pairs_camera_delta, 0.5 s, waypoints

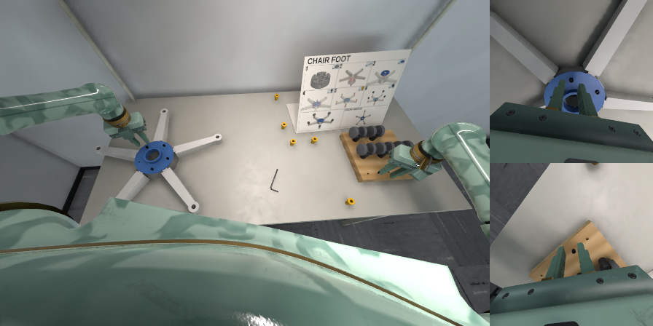R 515 35 585, -1 46 89, -90 -39 19, 24. L -401 -83 636, 0 46 89, 93 -32 17, 24. Base. Camera 617, 0 -46 -89

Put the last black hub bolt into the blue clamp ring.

R: position x=+11 y=-9 z=+34 rotation rx=-0.2 ry=+0.3 rz=-0.5 | L: position x=+0 y=+0 z=+0 | base forward=+0 left=+0 turn_left=+0.0
